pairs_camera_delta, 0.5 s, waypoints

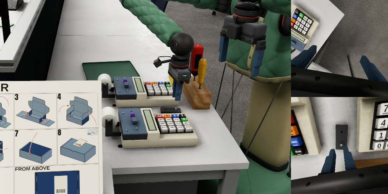R 120 -4 1507, -6 91 42, -28 -42 86, 20. L 250 -89 1050, -5 90 43, 55 38 -74, 110. Base. Camera 711, 5 -90 -43

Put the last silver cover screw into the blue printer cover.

R: position x=+1 y=+41 z=+26 rotation rx=+0.3 ry=+3.1 rz=+1.0 | L: position x=-1 y=+1 z=+0 rotation rx=+0.1 ry=+0.0 rz=+0.0 | base forward=+0 left=+0 turn_left=+0.0
